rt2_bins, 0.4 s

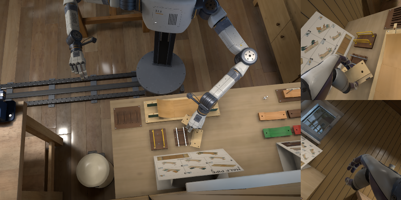R 538 -381 332, 73 29 -62, 57 22 79, 22, tips 15 28 124, 24 65 125, 6 65 125, -10 40 66, -22 39 59. L 645 227 97, -8 4 -100, -91 41 9, 47, tips 15 -15 125, 23 -77 125, 6 -77 125, -11 -43 57, -22 -42 51. Base. Camera 1064 22 1528, -35 -4 -94, -13 99 1

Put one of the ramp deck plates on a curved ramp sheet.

0 128 128 128 128 128 128 196 128 128 128 128 128 128 128 128 128 128 128 128 128 128 128 109 56 144 131 137 64 170 128 128 128 128 128 128 128 128 128 128 128 128 128 128 128 128 128 128
